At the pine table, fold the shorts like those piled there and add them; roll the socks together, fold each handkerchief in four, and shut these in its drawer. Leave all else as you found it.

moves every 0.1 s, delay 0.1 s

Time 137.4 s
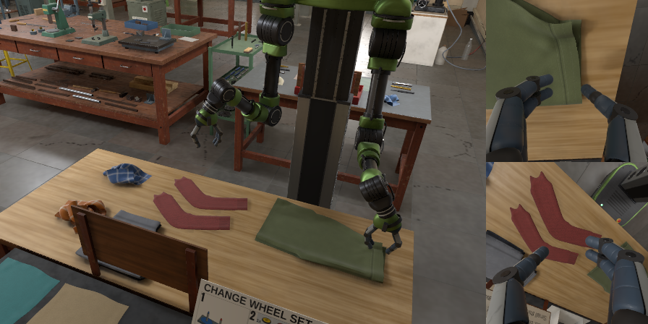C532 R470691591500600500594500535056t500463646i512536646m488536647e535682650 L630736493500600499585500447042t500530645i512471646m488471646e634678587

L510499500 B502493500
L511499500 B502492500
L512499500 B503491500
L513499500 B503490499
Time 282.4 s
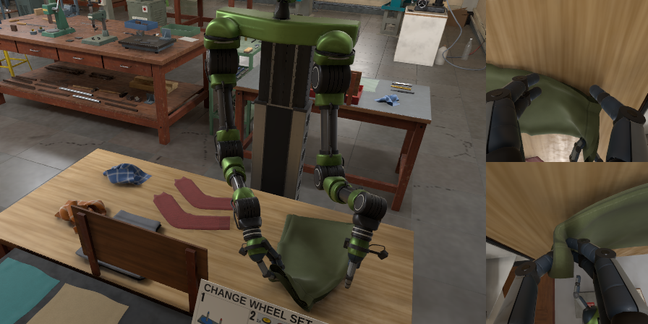C532 R538739462559576474541499591000t500492646i512506647m488507648e494694578 L593731452500600500457500410073t500544646i512454647m488453647e591701549

R500487503 L481515469499499500500t500497500i500503500m500504500
R500488503 L482519471t500504500
R500488503 L484522473499499500500
R500489504 L485523476499499500500
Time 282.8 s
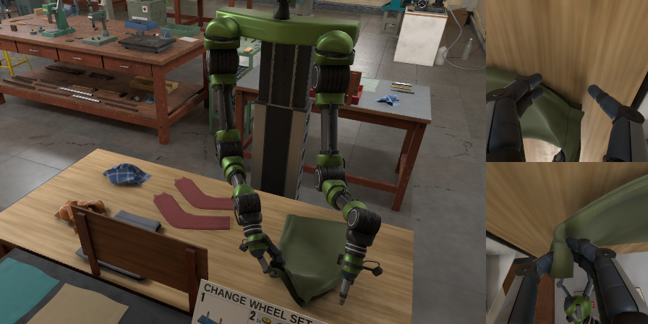C532 R538735463559576474541499591000t500492646i512506647m488507648e494694579 L587737441500600500458500409069t500542646i512456647m488457647e589697541

R501489504 L487522481
R500491503 L490518486499499500500
R500493502 L493513490
L496507495
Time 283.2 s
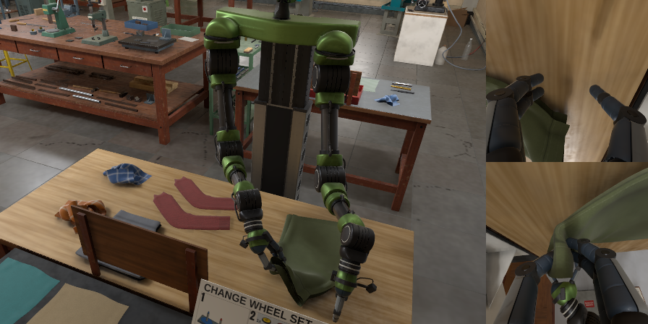C532 R538732464559576474541499591000t500492646i512506647m488507648e494694579 L582744434500600500459500409070t500544645i512457647m488457647e588694537

L498503499
hold
hold
hold
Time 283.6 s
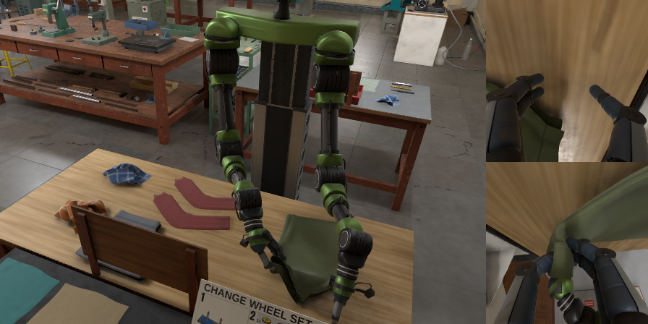C532 R538731464559576474541499591000t500492646i512506647m488507648e494694579 L582746433500600500460500409070t500544645i512457647m488457647e587694536

L498498502500502500500
L497498502500504500500
L495498503500507500500
L493498504500510500500
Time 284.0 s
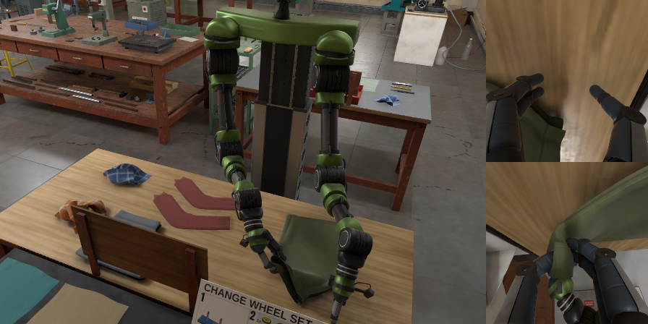C532 R538731464559576474541499591000t500492646i512506647m488507648e494694579 L581746433500600500456500410070t500544645i512457647m488457647e587694536

L490498504500513500500
L489497505500515500500
L488497505500515500500
L488498506500516500500
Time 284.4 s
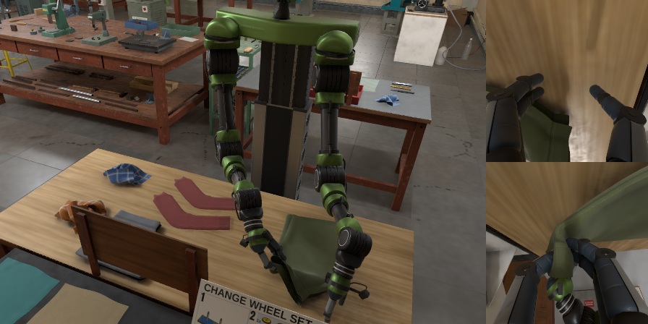C532 R538731464559576474541499591000t500492646i512506647m488507648e495694579 L578745435500600500442500419070t500544645i512457647m488457647e587693536

L488498505500516500500
L489498505500516500500
L489497505500516500500
L489498506500516500500
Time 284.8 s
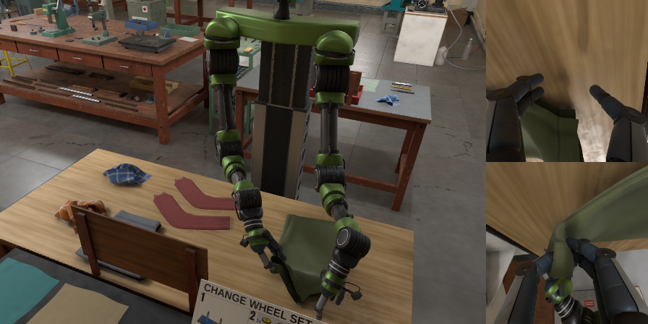C532 R538731464559576474541499591000t500492646i512506647m488507648e495694579 L574745436500600500427500432070t500544645i512457647m488457647e587693535

L488498506500516500500
L488498506500515500500
L489498505500514500500
L491498505500513501500
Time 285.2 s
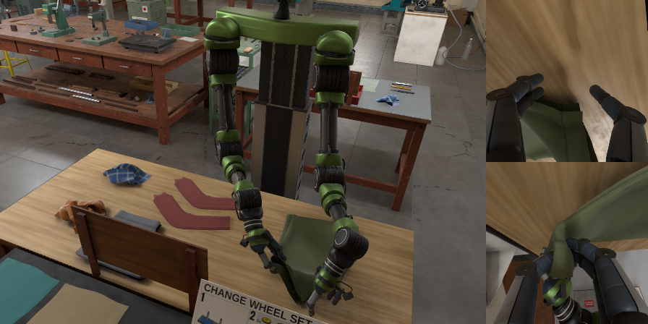C532 R538731464559576474541499591000t500492646i512506647m488507648e495694579 L570745438500600500416500446070t500544645i512457647m488457647e586692534

L493498504500511500500
L494498503500508500500
hold
hold
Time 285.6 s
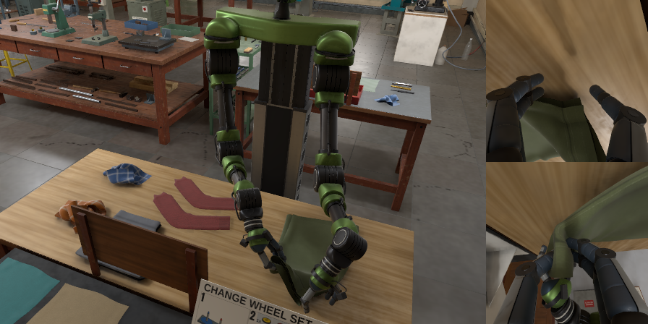C532 R538731464559576474541499591000t500492646i512506647m488507648e495694579 L568745439500600500410500456070t500544645i512457647m488457647e585692533

hold
hold
Lt500482500i500484499m500484499
Li500485499m500485499
Li500486500m500486500
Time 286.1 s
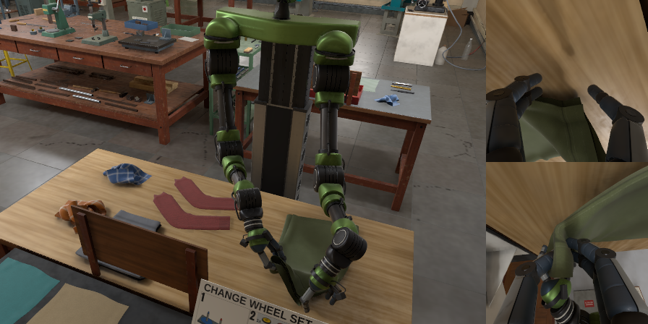C532 R538731464559576474541499591000t500492646i512506647m488507648e495694579 L568745439500600500410500456068t500532646i512447647m488447647e585692533

Li500491500m500491500
Li500493500m500493500
Li500493500m500493500
Li500493500m500493500
Li500493499m500493499
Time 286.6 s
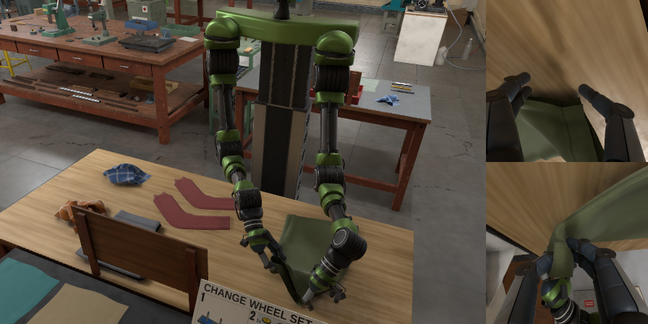C532 R538731464559576474541499591000t500492646i512506647m488507648e495694579 L568745439500600500410500456074t500526645i512435647m488435647e585692533

Li500493499m500493499
Li500493499m500493499
Li500493499m500494499
Li500493498m500494498
Li500495498m500494498
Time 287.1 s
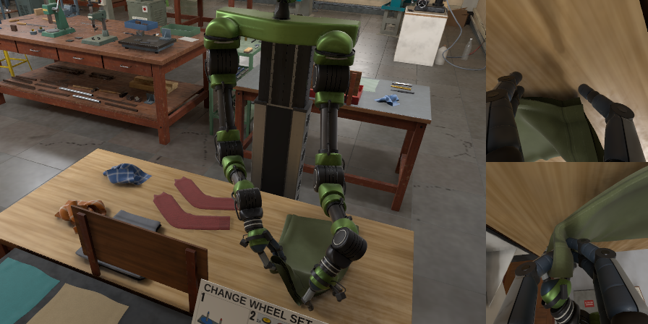C532 R538731464559576474541499591000t500492646i512506647m488507648e495694579 L568745439500600500410500456085t500526645i512423645m488424645e585692533

hold
L499499502
L497499502501499500500
L494500502502498501500
L491500502503496501500
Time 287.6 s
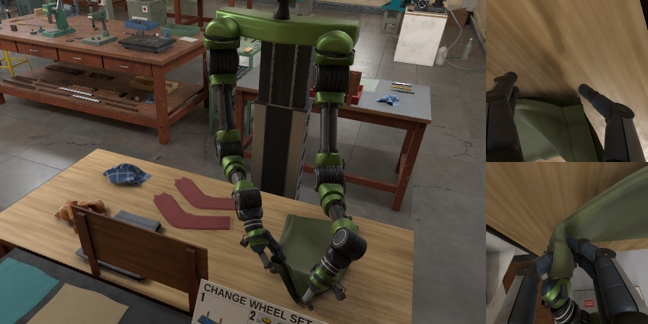C532 R538731464559576474541499591000t500492646i512506647m488507648e495694579 L567745439500600501411500455089t500526645i512420644m488419644e585691533

L489501503504495501500
L486501505505493501500
L485502506507492502500
L483503506508491502500
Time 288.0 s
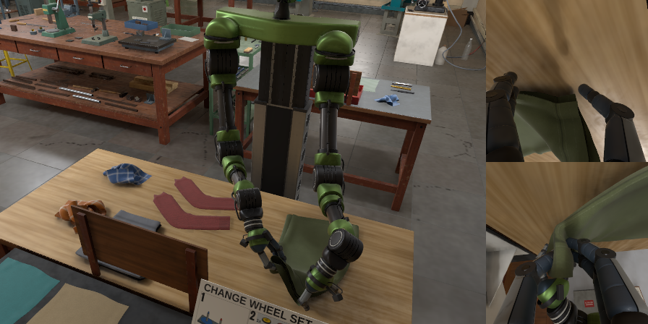C532 R538731464559576474541499591000t500492646i512506647m488507648e495694579 L564746440498600506414502449089t500526645i512420644m488419644e584691532

L483504507508491502500
L483504507508491502500
L485504508508491502500
L486504509508490502500
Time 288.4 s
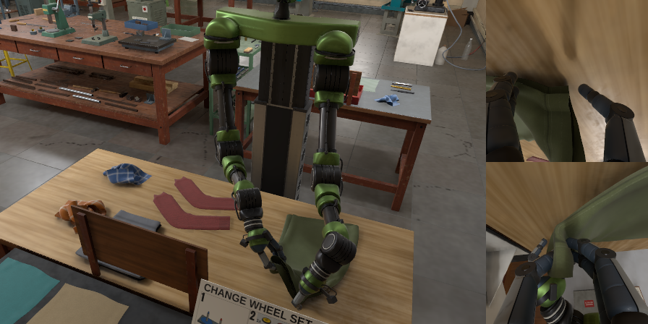C532 R538731464559576474541499591000t500492646i512506647m488507648e495694579 L558747442495599516420505441089t500526645i512420644m488419644e582689530

L487505511508490501500
L489506511507490501500
L490506511507489501500
L491507512507489501500
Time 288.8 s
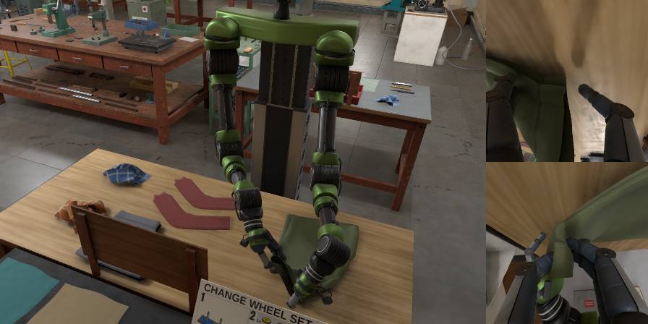C532 R538731464559576474541499591000t500492646i512506647m488507648e495694579 L554749445491597524427510432089t500526645i512420644m488419644e580689530

L491506512507489501500
L492505513506491501500
L496502514504493501500
L501500516502496500500
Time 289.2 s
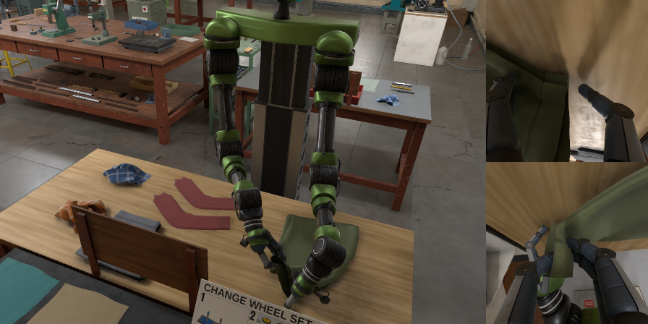C532 R538731464559576474541499591000t500492646i512506647m488507648e495694579 L551752449486594531436515425089t500526645i512420644m488419644e580691532

L506499518
L508499518
L509499516
L508499513
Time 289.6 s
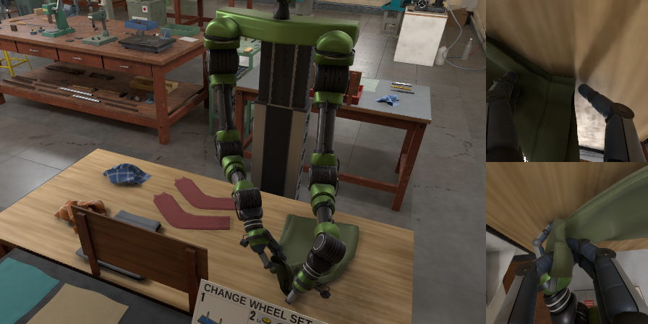C532 R538731464559576474541499591000t500492646i512506647m488507648e495694579 L553752455486594531438516423089t500526645i512420644m488420644e581695538

L506500511
L504499508
L503499506
hold
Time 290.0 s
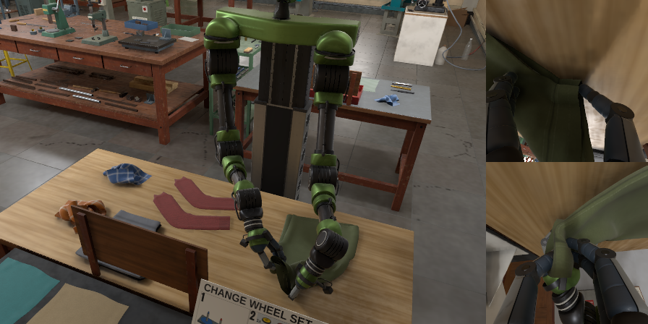C532 R538731464559576474541499591000t500492646i512506647m488507648e495694579 L555752458486594531438516423089t500526645i512420644m488420644e582696541

hold
hold
R499499501 L499499500
R499501501 L498499498501500500500
R499502500 L497498495
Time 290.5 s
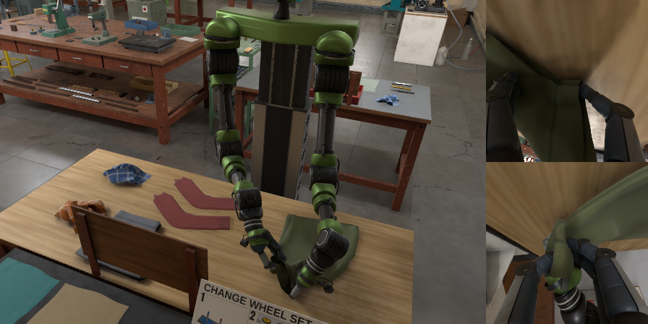C532 R538731464559576474541499591000t500492646i512506647m488507648e494694579 L555752458486594531438516423089t500526645i512420644m488420644e582696540

R499504499 L496498492501500501500
R498505499 L496498490501500501500
R498506499 L495497488502500501500
R498507499 L494497488502500501500
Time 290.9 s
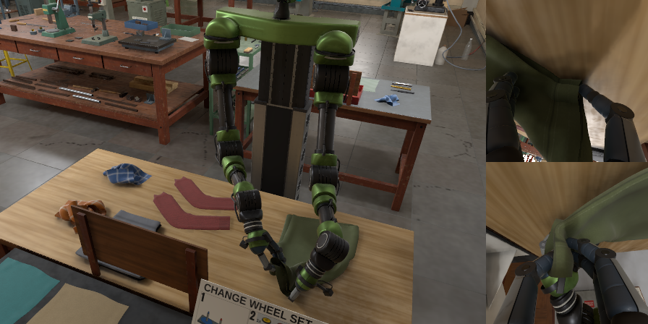C532 R538733463560576474541499591000t500492646i512506647m488507648e494694578 L554752455485593533438517424089t500526645i512420644m488420644e582693536

R499507499 L493497487502499501500
R499507499 L493497488502499501500
R499507499 L493497488502500501500
R498507499 L493497488502500501500
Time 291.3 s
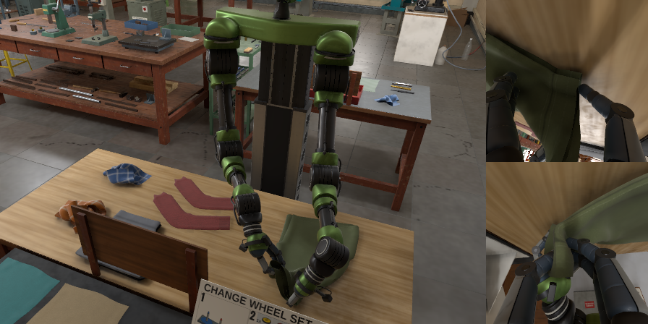C532 R538736462560576474541499591000t500492646i512506647m488507648e494694578 L552751450484592536438519424089t500526645i512420644m488420644e580688529

R498507499 L493497488502500502500
R499507499 L493497489503499502500
R499507500 L492496489503499502500
R499507500 L492496490503499502500
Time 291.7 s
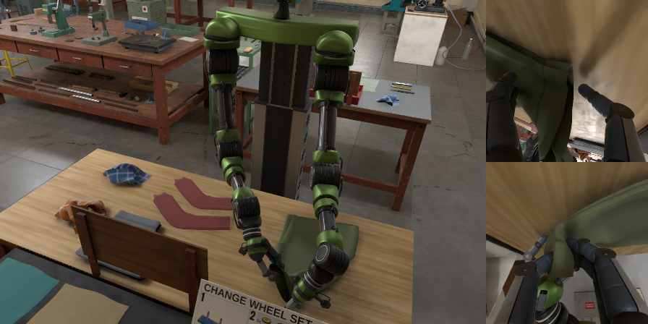C532 R538739461560576474541499591000t500492646i512506647m488507648e494693577 L549751446482590539438520424089t500526645i512420644m488420644e579681522

R499506500 L492496492503499502500
R499504500 L494497494502499502500
R499503501 L496497496
hold
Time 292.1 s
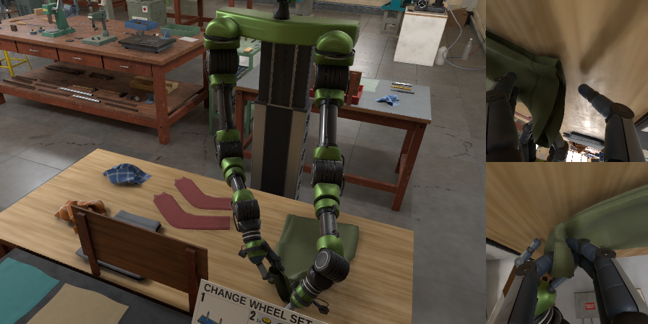C532 R537741461560576474541499591000t500492646i512506647m488507648e494693577 L547750443479588542438521425089t500526645i512420644m488420644e579675516

L499498501500500501500
hold
L499498502500500500500
hold
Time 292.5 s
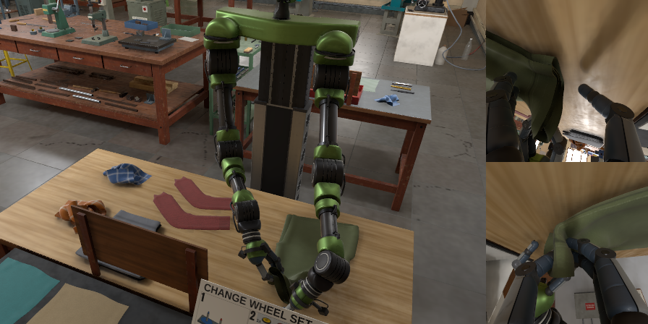C532 R537742461559576474541499591000t500492646i512506647m488507648e494693577 L547750442478588543438521425089t500526645i512420644m488420644e579674515

hold
R499497502 L499499503
R499496502 L497499504500501500500
R497494503 L495499506500503500500
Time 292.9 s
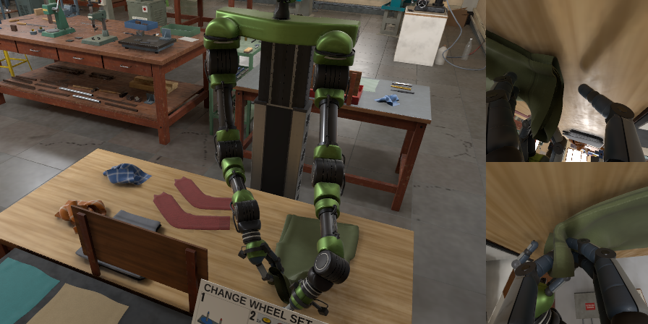C532 R537741461559576474541499591000t500492646i512506647m488507648e494693577 L546750442478588543438521425089t500526645i512420644m488420644e578674516

R496493503 L493499507500504500500
R496492504 L491500509500505499500
R496492504 L490500510500506499500
R496492504 L490500511499507499500
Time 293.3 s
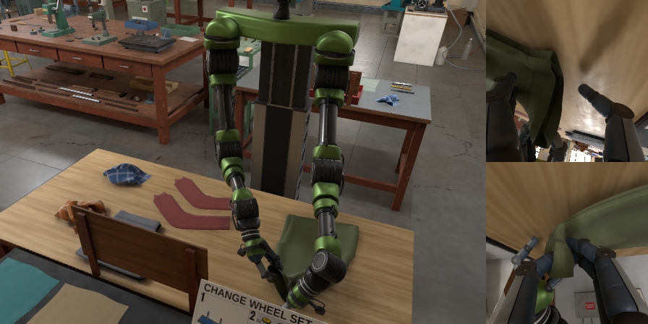C532 R536740462559576474541499591000t500492646i512506647m488507648e494694578 L544750444481588544434522428089t500526645i512420644m488420644e577675516

R496492503 L490500511499507499500
R497492503 L490500511500507499500
R497494503 L490499510500507500500
R498496502 L491499510500507500500
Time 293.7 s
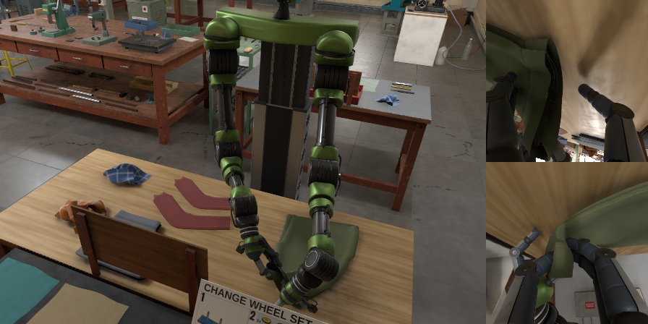C532 R535737463559576474541499591000t500492646i512506647m488507648e493694579 L541751447486588545429522434089t500526645i512420644m488420644e575676518

L492500509499507500500
L492500509500507499500
L493500509500507499500
L496500512
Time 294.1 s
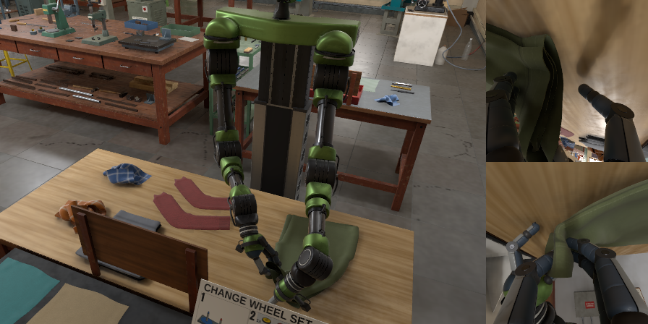C532 R535737463559576474541499591000t500492646i512506647m488507648e493694579 L538751450490588546423522440089t500526645i512420644m488420644e573676518

L500500515
L505500519500501500500
L508499519
L510500519
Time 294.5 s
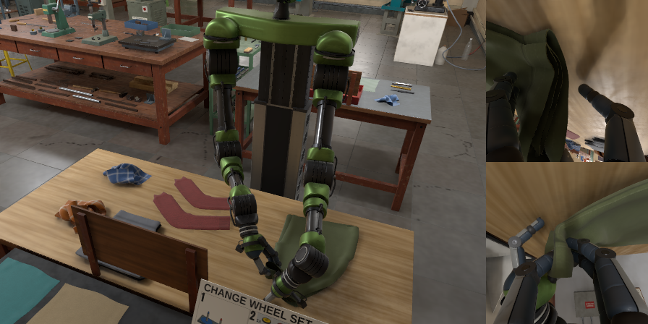C532 R535737463559576474541499591000t500492646i512506647m488507648e493694579 L539751455492589546421522442089t500526645i512420644m488420644e574683524

L511500517
L510500515
L508499513
L506499511
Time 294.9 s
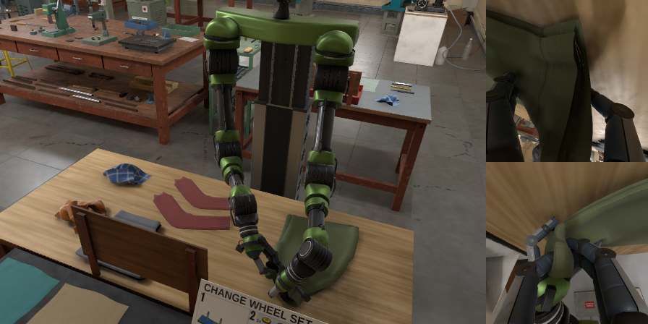C532 R535737463559576474541499591000t500492646i512506647m488507648e493694579 L543751460492589546421522442089t500526645i512420644m488420644e576689530

L504499508
hold
hold
L500499501
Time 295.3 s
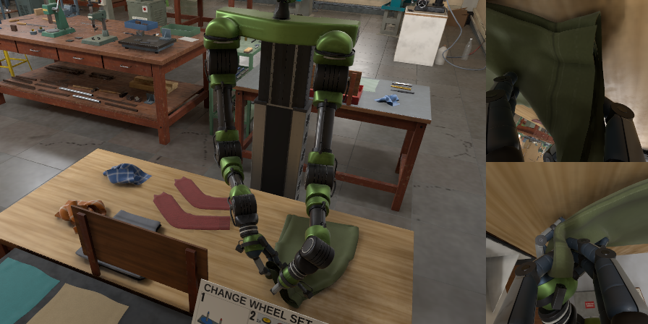C532 R535737463559576474541499591000t500492646i512506647m488507648e493694579 L544752462492588546421523443089t500526645i512420644m488420644e577690532

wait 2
L501498501
L503498501499499499500
L505498500499499498500
R499500501 L507498499500499498500
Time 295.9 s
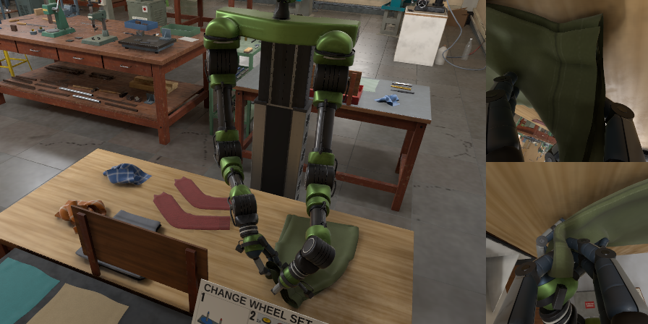C532 R535737463559576474541499591000t500492646i512506647m488507648e493694579 L545751462492589545422523442089t500526645i512420644m488420644e577690532

R499501501 L509497498500498497500
L511496498500498497500
R500501501 L512495498499497496500
R500501501 L513495498500497496500
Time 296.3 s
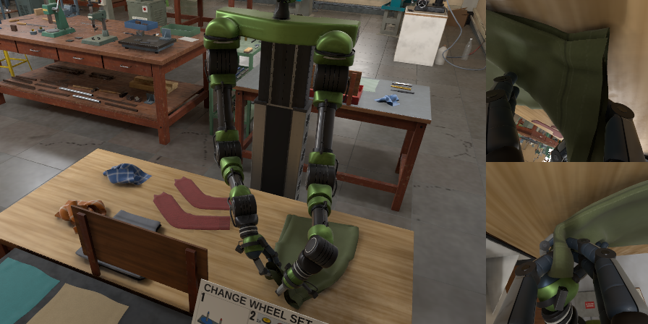C532 R535738463559576474541499591000t500492646i512506647m488507648e493694579 L549751461494589545424526440089t500526645i512420644m488420644e578690532

R500502501 L513495498500497495500
L513494498500497495500
R500501501 L513494498499497495500
R500501501 L512494498499496496500
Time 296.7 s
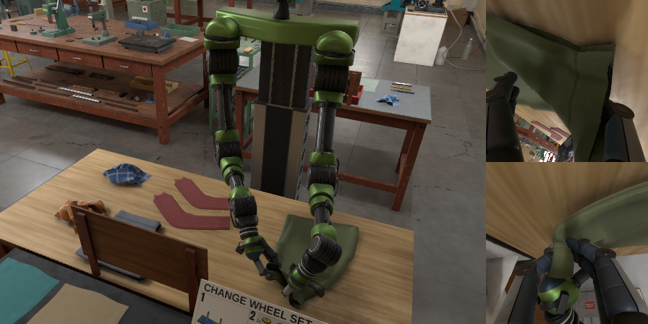C532 R535739463559576474541499591000t500492646i512506647m488507648e493694578 L554749460498589545428530437089t500526645i512420644m488420644e579690532

R500502501 L511495498499496496500
R499502501 L511494498499496496500
R499502501 L511494497499497496500
R499501501 L510494498499496496500
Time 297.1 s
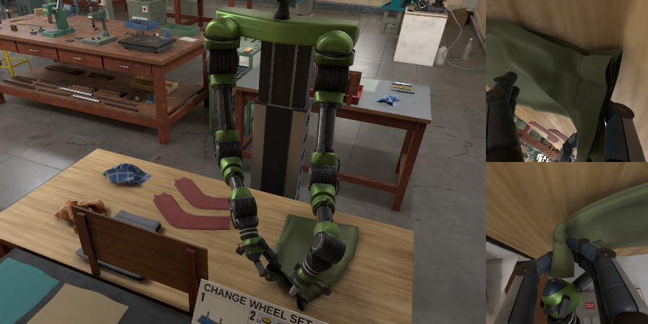C532 R535740462559576474541499591000t500492646i512506647m488507648e493694578 L558747458500590544433532433089t500526645i512420644m488420644e580690532

R500501501 L510493498499496496500
R500501501 L510493498499496496500
R500502501 L509493498499497496500
L509493498499496496500
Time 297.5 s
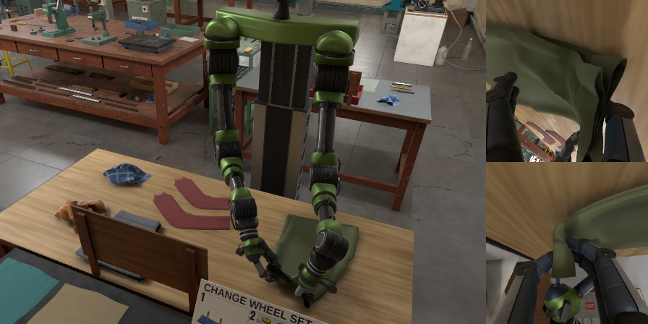C532 R535740462559576474541499591000t500492646i512506647m488507648e493694578 L561746457502590543437534430089t500526645i512420644m488420644e580690532

R499501501 L508493499499496496500
R499501501 L508493499499497497500
R499501501 L506494499499497497500
R500501501 L505494499
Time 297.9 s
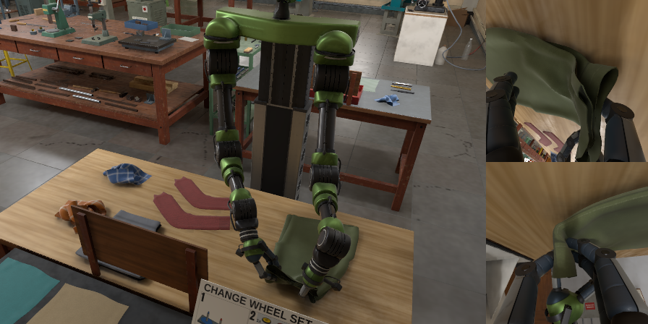C532 R535741462559576474541499591000t500492646i512506647m488507648e493694578 L564744456504591542442536427089t500526645i512420644m488420644e581690532

L503495500499498498500
R500500501 L502496500
L501498501
hold
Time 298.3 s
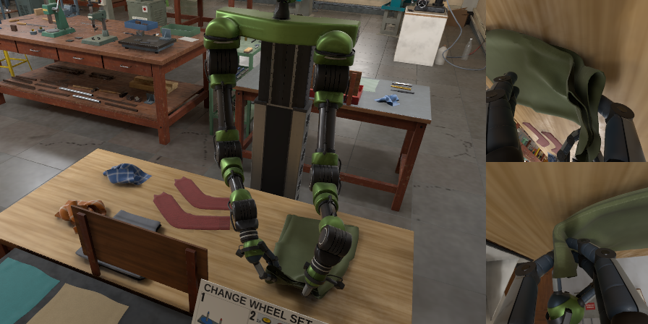C532 R535742462559576474541499591000t500492646i512506647m488507648e493694578 L565743456504591541443536426089t500526645i512420644m488420644e581690532

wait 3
L499499501499499500500t500499500i500508503m500508503
L499499500498498501500t500495500i500511503m500511503
L499499499496498502500
L499499499495497502500t500495500i500507501m500507501
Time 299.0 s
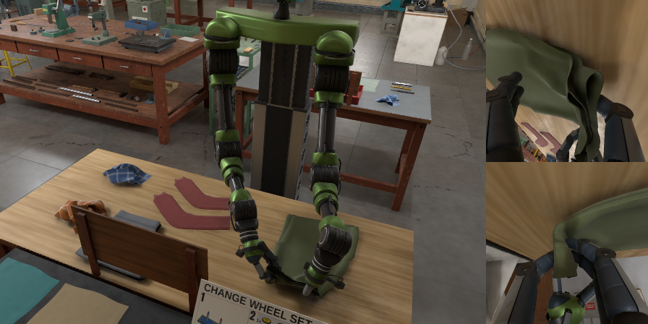C532 R535742462559576474541499591000t500492646i512506647m488507648e493694578 L565743455503592539444534424077t500523645i512430647m488429646e581691533

L499499499495497503500t500495500i500505500m500505500
L498499499494497503500t500495500i500505500m500505500
L498499498494497503500t500495500i500504500m500505500
L498500499494497503500t500495500i500505500m500505500
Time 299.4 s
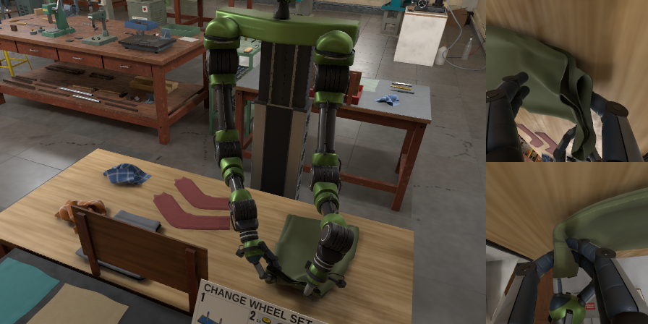C532 R535742462559576474541499591000t500492646i512506647m488507648e493694578 L565743454498594533446527420065t500518646i512436647m488436647e582693536

L498500499495497503500t500495500i500504500m500505500
Lt500495500i500504500m500505500
L499499500498498501500t500495500i500504500m500505500
Lt500495500i500505500m500505500
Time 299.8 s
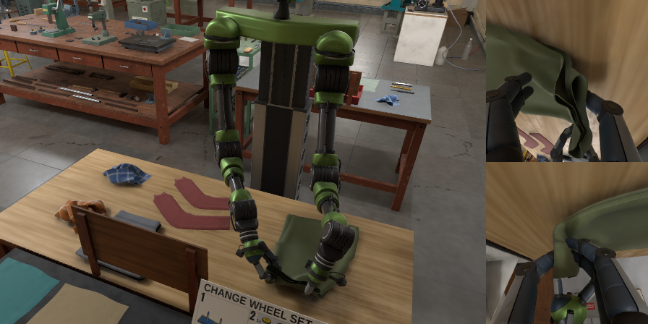C532 R535742462559576474541499591000t500492646i512506647m488507648e493694578 L564743453495596529448522418054t500512646i512441647m488442647e583695538

L500499501t500495500i500505500m500505500
Lt500494500i500505500m500505500
Lt500494500i500505500m500505500
Lt500494500i500505500m500505500
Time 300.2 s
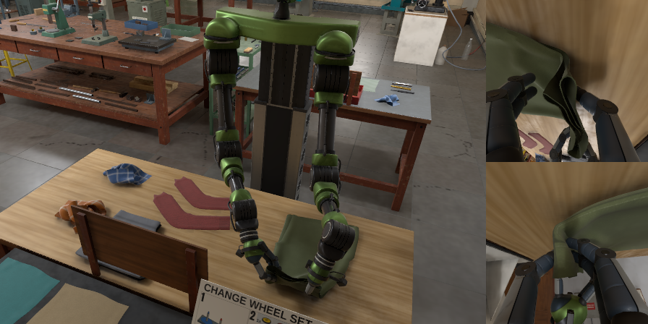C532 R535742462559576474541499591000t500492646i512506647m488507648e493694578 L564743453494596528448522417042t500506646i512446647m488447647e583695538

Li500505500m500505500
Li500505500m500505500
Li500505500m500505500
Li500505500m500505500
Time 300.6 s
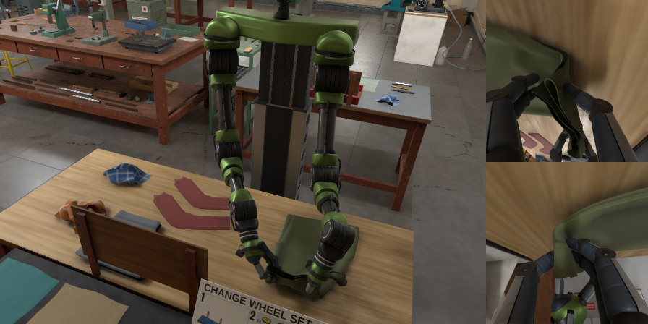C532 R535742462559576474541499591000t500492646i512506647m488507648e493694578 L564743453494596528448522417032t500502646i512452647m488453647e583695538

Li500505500m500505500
Li500505500m500505500
Li500505500m500505500
Li500505500m500505500
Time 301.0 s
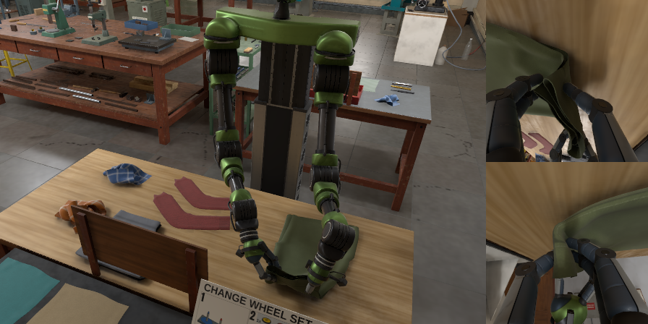C532 R535742462559576474541499591000t500492646i512506647m488507648e493694578 L564743453494596528448522417027t500502646i512458647m488459647e583695538

Li500505500m500505500
Li500505500m500505500
Li500505500m500505500
Li500505500m500505500
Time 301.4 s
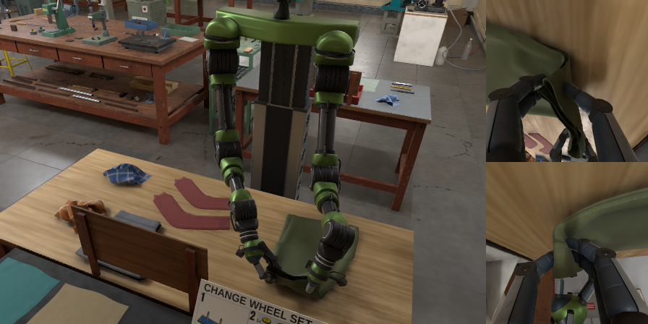C532 R535742462559576474541499591000t500492646i512506647m488507648e493694578 L564743453494596528448522417021t500502646i512463647m488464647e583695538

Li500505500m500505500
Li500505500m500505500
Li500505500m500505500
Li500505500m500505500
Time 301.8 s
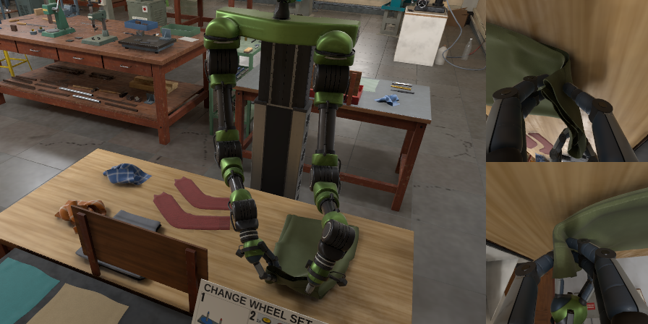C532 R535742462559576474541499591000t500492646i512506647m488507648e493694578 L564743453494596528448522417016t500502646i512468647m488469647e583695538

Li500505500m500505500
Li500505500m500505500
Li500505500m500505500
Li500505500m500505500
